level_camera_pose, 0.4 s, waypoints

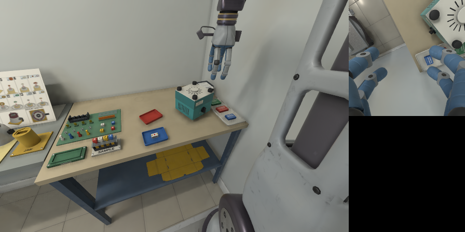R 165 176 500, 0 100 -1, 9 1 100, 74, tips 18 -49 147, 18 41 147, -18 41 147, -18 -41 147. Base. Head -19 39. Camera 502, 0 63 78, 100 0 0
R541544375500600499509501600074t500500500i500500500m500500500r500500500 B500500500 E500500

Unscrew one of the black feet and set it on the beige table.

R543544391500600499583500556052t500514500i500492500m500491500r500508500
